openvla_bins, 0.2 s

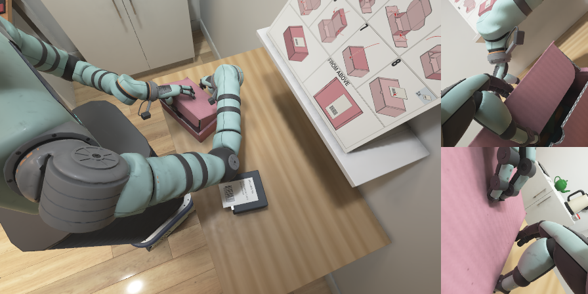R -43 -212 851, 3 35 94, -67 -69 28, 70, tips 12 -2 104, 17 81 105, 3 81 106. L -133 -164 780, 35 27 90, -84 51 18, 66, tips 14 1 104, 18 -78 105, 4 -77 105. Base. Camera 1506, 1 -39 -92

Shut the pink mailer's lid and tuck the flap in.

128 128 128 128 128 128 221 128 128 128 128 128 128 128 128 128 125 133 133 136 141 126 199 127 127 128 128 128 128 128 128 128 128 128 128
